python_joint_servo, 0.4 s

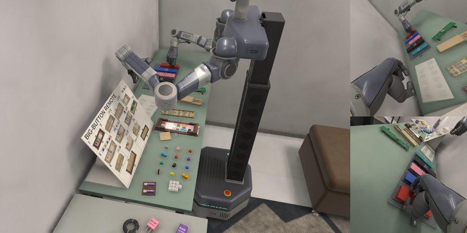R joints 69 55 -59 54 80 -105 -111, 430 -447 18, 1 3 -100, 0 100 3, 5, tips 17 33 102, 18 63 104, 6 43 69, -10 40 61, -21 39 55. L joints 40 79 -73 78 104 -80 -51, 530 106 204, 0 0 -100, -6 100 0, 8, tips 17 -31 106, 18 -63 108, 6 -43 74, -10 -41 66, -22 -39 59. Torso joints 576. Base. Camera 136 1215 915, 12 -76 -63, -98 -19 3
right.servo_j([1.202, 0.961, -1.023, 0.942, 1.401, -1.828, -1.935])
right.gripper.move(0.005)
right.move_thumb(0.017, 0.033, 0.102)
right.move_index(0.018, 0.063, 0.104)
right.move_middle(0.006, 0.043, 0.069)
right.move_ring(-0.010, 0.040, 0.061)
right.move_little(-0.021, 0.039, 0.055)
left.servo_j([0.702, 1.385, -1.268, 1.364, 1.823, -1.395, -0.895])
left.gripper.move(0.008)
left.move_thumb(0.017, -0.031, 0.106)
left.move_index(0.018, -0.063, 0.108)
left.move_middle(0.006, -0.043, 0.074)
left.move_ring(-0.010, -0.041, 0.066)
left.move_little(-0.022, -0.039, 0.059)
torso.move(0.576)
base.move(0.000, 0.000, 0.000)

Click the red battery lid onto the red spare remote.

right.servo_j([1.213, 0.958, -1.016, 0.982, 1.397, -1.845, -1.909])
right.gripper.move(0.013)
right.move_thumb(0.017, 0.027, 0.107)
right.move_index(0.017, 0.066, 0.108)
right.move_middle(0.006, 0.043, 0.074)
right.move_ring(-0.010, 0.040, 0.065)
right.move_little(-0.021, 0.039, 0.059)
left.servo_j([0.709, 1.386, -1.266, 1.370, 1.825, -1.397, -0.895])
left.move_index(0.018, -0.063, 0.107)
left.move_middle(0.006, -0.043, 0.073)
